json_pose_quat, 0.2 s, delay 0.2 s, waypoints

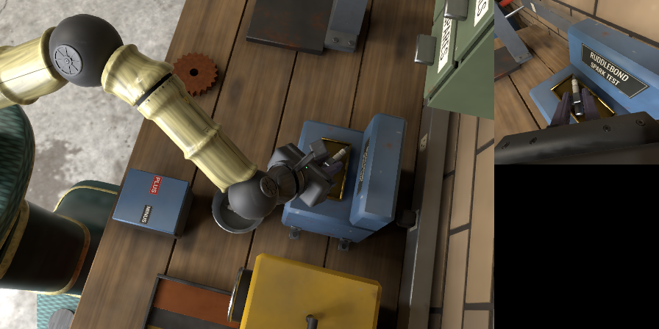R 185 -723 178, 58 -53 -62, -55 -82 18, 22. Camera -105 -644 938, 31 9 -95, 24 -97 -2
{"arm": {"position": [0.185, -0.723, 0.178], "rotation": [0.203, 0.870, -0.225, 0.388], "gripper": 0.022}}

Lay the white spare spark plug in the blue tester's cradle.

{"arm": {"position": [0.185, -0.722, 0.178], "rotation": [0.202, 0.871, -0.221, 0.389], "gripper": 0.030}}
